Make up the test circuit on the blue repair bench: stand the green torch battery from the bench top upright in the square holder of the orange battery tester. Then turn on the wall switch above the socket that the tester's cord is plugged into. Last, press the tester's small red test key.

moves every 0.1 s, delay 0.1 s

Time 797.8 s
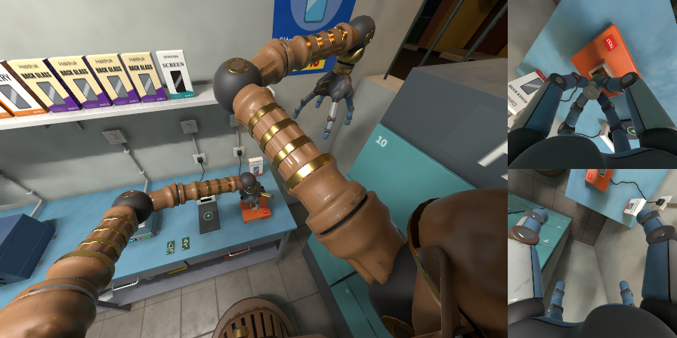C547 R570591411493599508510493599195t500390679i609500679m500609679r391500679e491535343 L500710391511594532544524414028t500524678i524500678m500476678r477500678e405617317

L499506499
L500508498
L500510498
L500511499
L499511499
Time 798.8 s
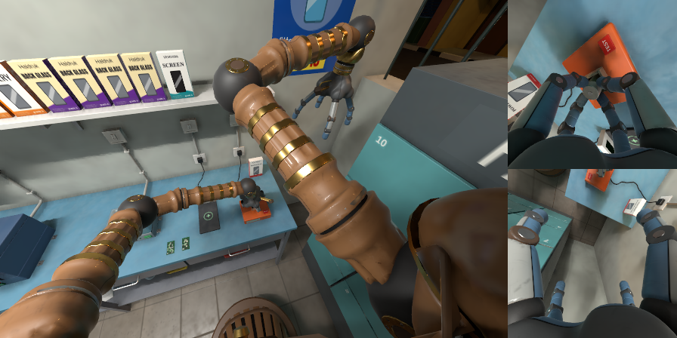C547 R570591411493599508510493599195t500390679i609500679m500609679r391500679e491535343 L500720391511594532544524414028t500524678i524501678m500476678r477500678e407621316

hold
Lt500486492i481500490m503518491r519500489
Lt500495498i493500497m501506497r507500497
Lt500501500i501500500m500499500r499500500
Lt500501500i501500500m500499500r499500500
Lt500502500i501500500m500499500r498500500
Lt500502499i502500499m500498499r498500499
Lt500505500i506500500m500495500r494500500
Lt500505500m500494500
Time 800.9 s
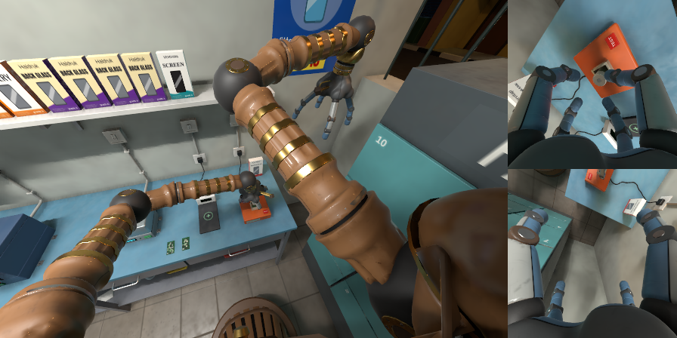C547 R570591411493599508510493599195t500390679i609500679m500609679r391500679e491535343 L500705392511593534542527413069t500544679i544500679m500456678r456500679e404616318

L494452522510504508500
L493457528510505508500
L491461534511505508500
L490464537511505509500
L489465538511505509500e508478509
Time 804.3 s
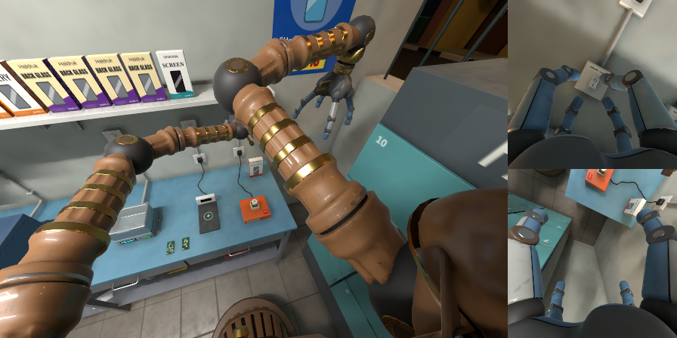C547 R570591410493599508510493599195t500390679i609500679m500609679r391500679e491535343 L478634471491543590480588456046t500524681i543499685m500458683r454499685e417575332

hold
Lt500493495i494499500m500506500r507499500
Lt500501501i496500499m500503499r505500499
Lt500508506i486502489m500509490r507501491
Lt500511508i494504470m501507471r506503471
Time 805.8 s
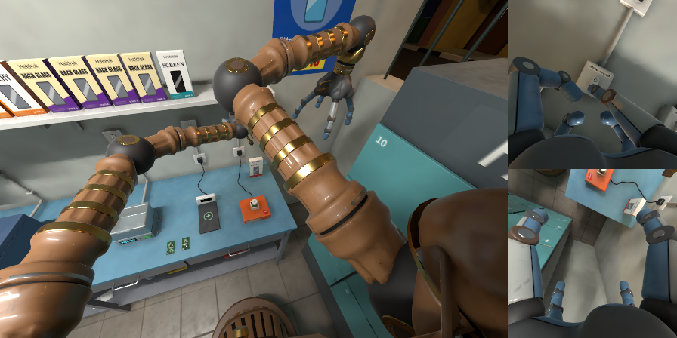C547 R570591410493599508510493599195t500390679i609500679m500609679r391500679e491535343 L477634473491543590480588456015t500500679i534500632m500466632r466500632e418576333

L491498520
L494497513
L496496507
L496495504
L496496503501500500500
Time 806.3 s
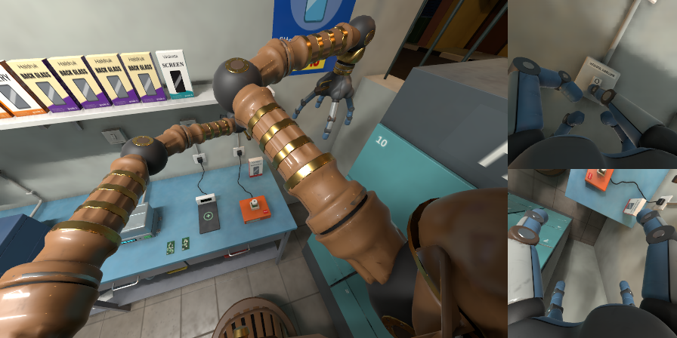C547 R570591410493599508510493599195t500390679i609500679m500609679r391500679e491535342 L474634483491543590480588456015t500500679i534500632m500466632r465500632e426577333

hold
L497499498
L500500490t500498499
L504502478
L507502467
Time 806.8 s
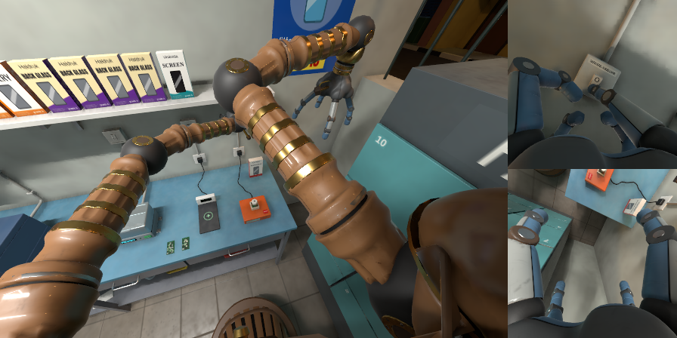C547 R569591411493599508510493599195t500390679i609500679m500609679r391500679e491535343 L474633482491542590480588457015t500500679i534500632m500466632r465500632e424577333

L508500466
L507500473t500501500
L504500484
L501500494
hold
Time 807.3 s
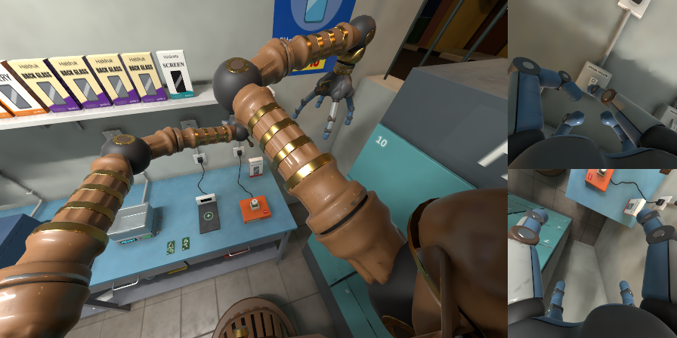C546 R570591410493599508510493599195t500390679i609500679m500609679r391500679e491535343 L478635469491542590480588457014t500500678i534500632m500466632r465500632e415575332

hold
hold
hold
L499497497
L499497497
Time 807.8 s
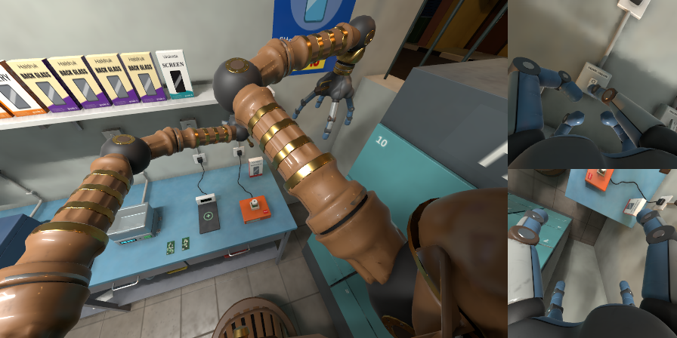C547 R570591410493599508510493599195t500390679i609500679m500609679r391500679e491535342 L478635469491542590480588457015t500500678i534500632m500466632r465500632e415575332

hold
L499498498
hold
hold
L502501489498500499500
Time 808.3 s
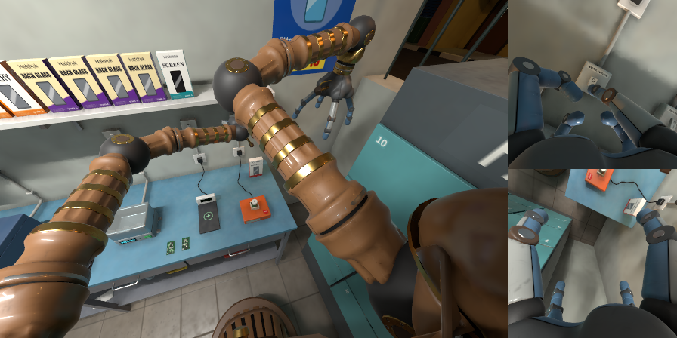C547 R570591410493599508510493599195t500390679i609500679m500609679r391500679e491535343 L478634469491542590480588457015t500500678i534500632m500466632r465500632e415575332

L505504478496500498500
L509510468494499496500
L513516461492498494500e493508498
L515521457491498494500e494511498
L517524457490499494500e495511498
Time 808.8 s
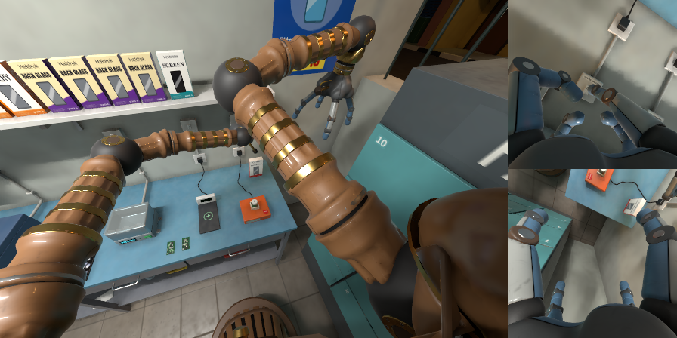C547 R570591410493599508510493599195t500390679i609500679m500609679r391500679e491535343 L483640454493552585487584448015t500500678i534500632m500466632r465500632e410575331

L517527459489499494500e497512498
L517529459489498494500e501515499
L518529459490498494500
L518530460490498494500
L518530460490498494500
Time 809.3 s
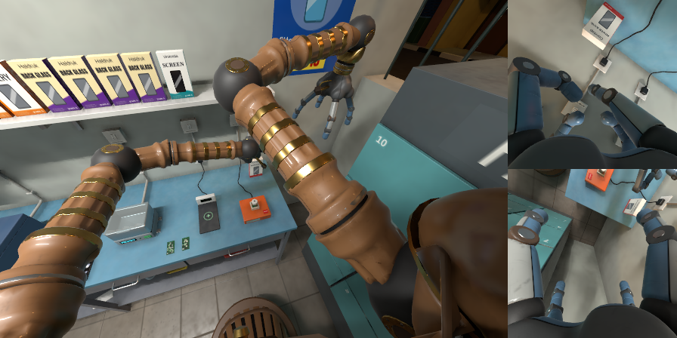C547 R570591411493599508510493599195t500390679i609500679m500609679r391500679e491535343 L493656431497567574498574433015t500500679i534500632m500466632r465500632e407581329

L518529460489499494500
L517529460489499494500
L517529460490499493500
L517530460490498493500e500525494
L517529461490498494500e502525494
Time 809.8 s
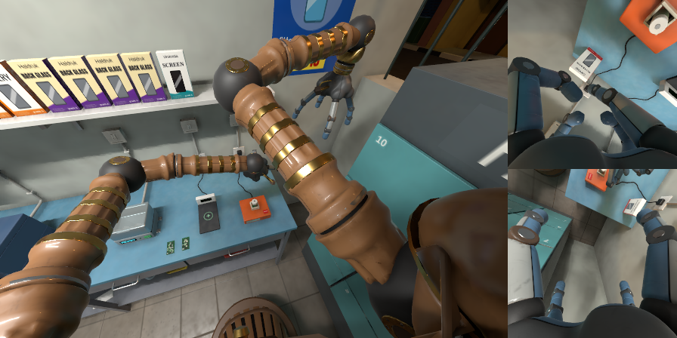C547 R570591411493599508510493599195t500390679i609500679m500609679r391500679e491535343 L503673410505580560508560420015t500500679i534500632m500466632r465500632e407590328

L517529462490499494500e502523494
L516530462490499494500e503523494
L515534465490499494500e502525492
L513538469490499494500
L510542474491499494500
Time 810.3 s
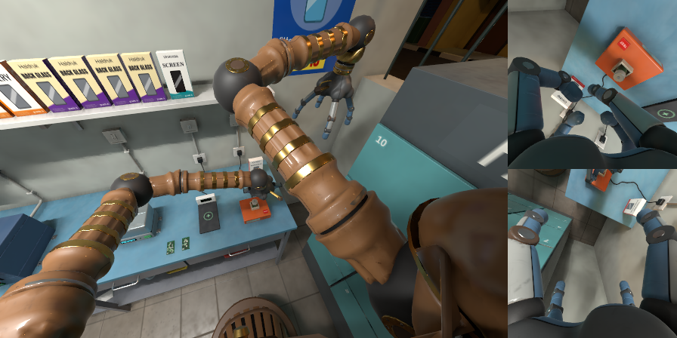C547 R570591411493599508510493599195t500390679i609500679m500609679r391500679e491535343 L513692390513589545517542411015t500500679i534500632m500466632r465500632e408604324

L508545479493499495500
L505546486496499497500
L503543491e510525490
L501532495e508519492
L499520497e505512495
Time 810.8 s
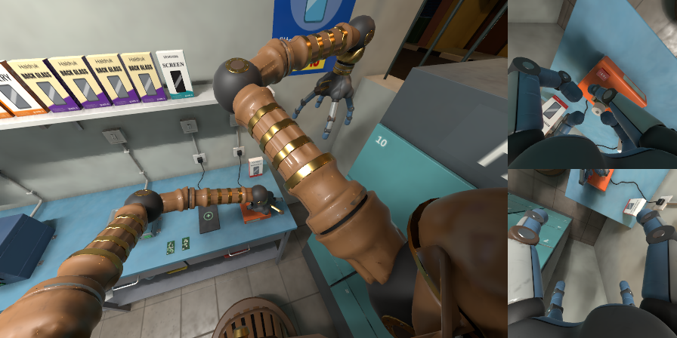C547 R570591411493599508510493599195t500390679i609500679m500609679r391500679e491535343 L517717381518592536521533408015t500500679i534500632m500466632r465500632e412618319

L498509499
L499502498
hold
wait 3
L500499500
L500500500
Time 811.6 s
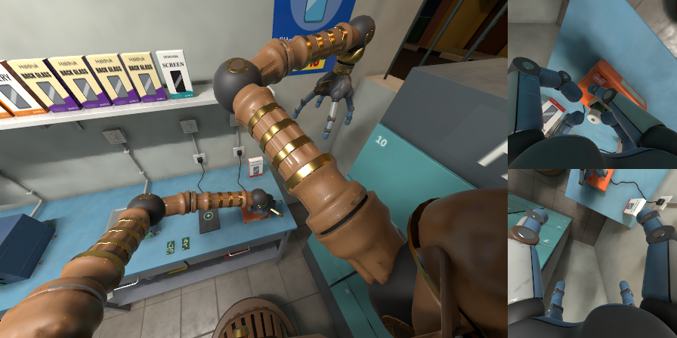C547 R570591411493599508510493599195t500390679i609500679m500609679r391500679e491535343 L517721381518591537520533408015t500500679i534500632m500466632r465500632e413621318

L500500500
hold
hold
hold
L499507498
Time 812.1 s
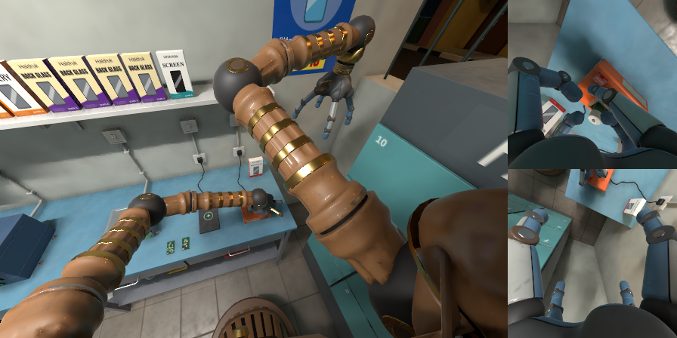C547 R570591411493599508510493599195t500390679i609500679m500609679r391500679e491535343 L517721382518591537520533408015t500500679i534500632m500466632r465500632e414621318

L499514497
L499514497
L499511498
L500509498
L500506498
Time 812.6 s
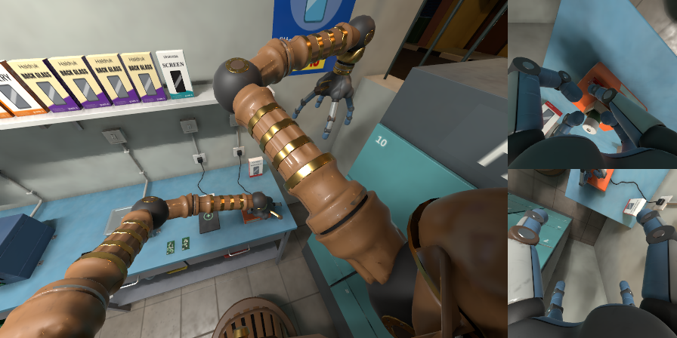C547 R570591411493599508510493599195t500390679i609500679m500609679r391500679e491535343 L517728381518591537520533408015t500500678i534500632m500466632r465500632e415624317

L499503498t500499500
L499501499
Lt500501501
Lt500503502
Lt500504502
hold
L499499499t500505502
L499491499t500505503
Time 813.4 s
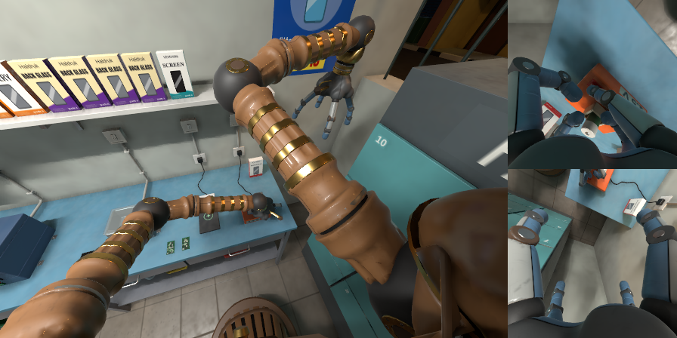C546 R570591411493599508510493599195t500390679i609500679m500609679r391500679e491535343 L517729381518591537520533408012t500498678i534500632m500466632r465500632e416625316

L499479498
L499465498
L499455497t500498499e488481507
L496450493t500497498e484479506
L494450487e482478506
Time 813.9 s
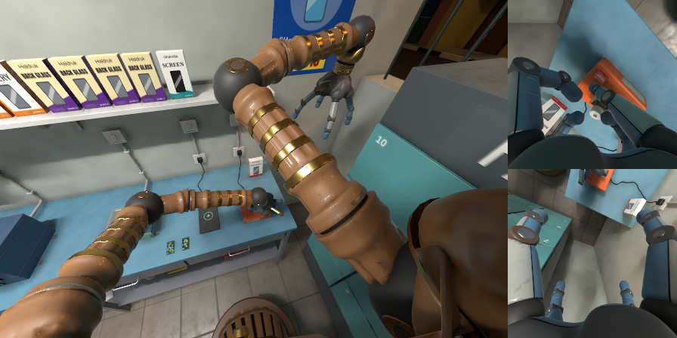C547 R570591411493599508510493599195t500390679i609500679m500609679r391500679e491535343 L517715381518591537520534408017t500503680i534500632m500466632r465500632e411618319

L492453484e481479504
L491458483e483481503
L493468486e487485502
L496479490e493491501
L497489495
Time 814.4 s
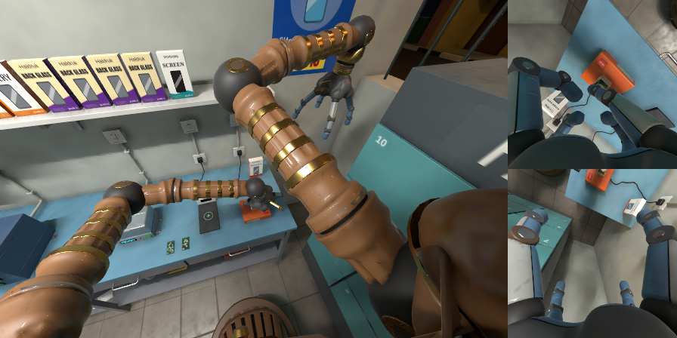C546 R570591411493599508510493599195t500390679i609500679m500609679r391500679e491535343 L513691374518591537520534408014t500500679i534500632m500466632r465500632e402608321

hold
hold
hold
L500499498t500501501m500500501r500500501
Lt500516506i504500513m500496513r496500513
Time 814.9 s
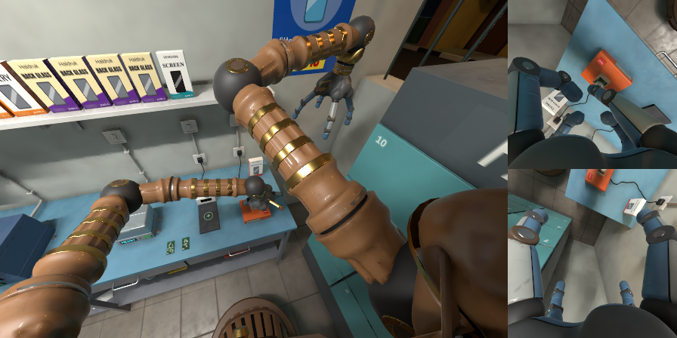C547 R570591411493599508510493599195t500390679i609500679m500609679r391500679e491535343 L512689372518591537520533408015t500500679i534500632m500466632r465500632e401607320

Lt500552512i524500537m500476537r476500537
Lt500579507i555500545m500445545r445500545
Lt500586494i568500530m500432530r432500530
Lt500556490r450500510
Lt500530490i525500499m500475499r475500499
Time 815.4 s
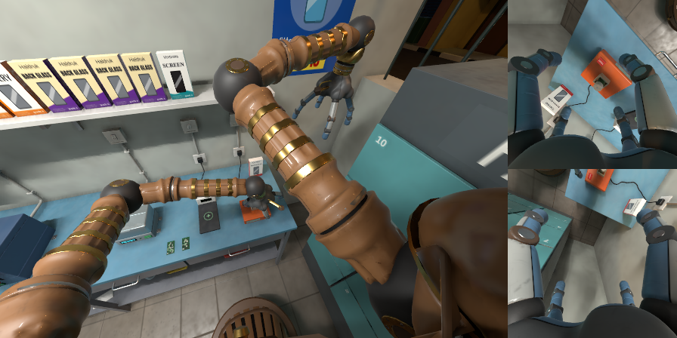C546 R570591411493599508510493599195t500390679i609500679m500609679r391500679e491535343 L512689372518591537520533408167t500591686i595500681m500405681r404500680e401607321

hold
hold
Lt500503499
Lt500501500
hold
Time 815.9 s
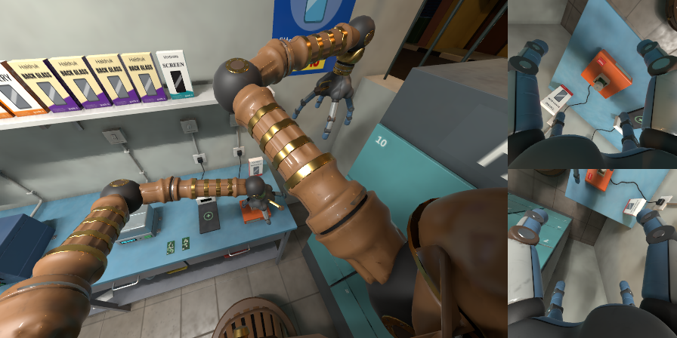C546 R570591411493599508510493599195t500390679i609500679m500609679r391500679e491535343 L512689372518591537520533408195t500610678i610500679m500390679r390500679e401607321

hold
hold
hold
hold
hold
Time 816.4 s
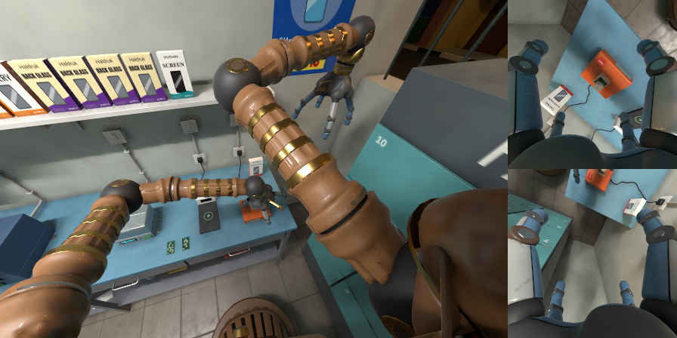C547 R570591411493599508510493599195t500390679i609500679m500609679r391500679e491535343 L512689372518591537520533408195t500610679i610500679m500390679r390500679e401607321

hold
hold
hold
hold
hold
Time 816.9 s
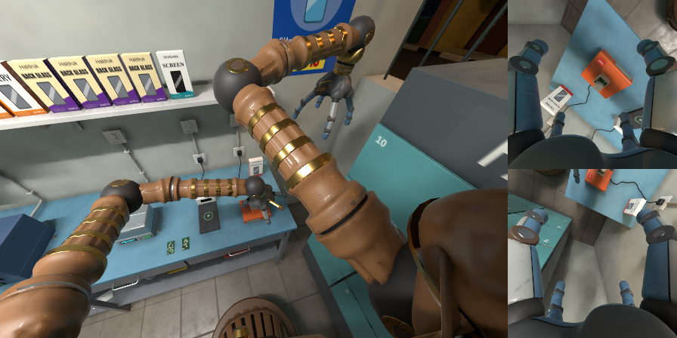C546 R570591411493599508510493599195t500390679i609500679m500609679r391500679e491535343 L512689372518591537520533408195t500610679i610500679m500390679r390500679e401607321

done
